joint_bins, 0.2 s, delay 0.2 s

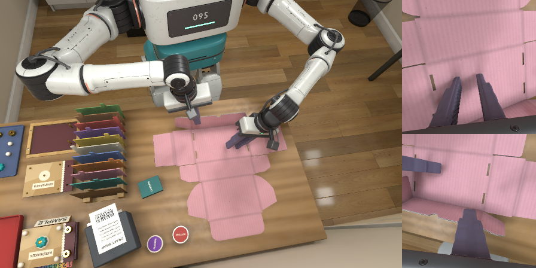R joints 104 41 -92 119 -78 79 -91, 385 -86 105, 6 22 -97, -19 -96 -22, 0. L joints 83 28 -85 88 -82 76 -133, 481 24 21, -7 -37 -93, -18 -91 37, 28. Torso joints 260. Base. Camera 709 -230 791, -36 19 -91, 34 94 6

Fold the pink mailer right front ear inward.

120 133 121 144 113 121 138 0 128 128 128 128 128 128 128 59 128 128 128 128
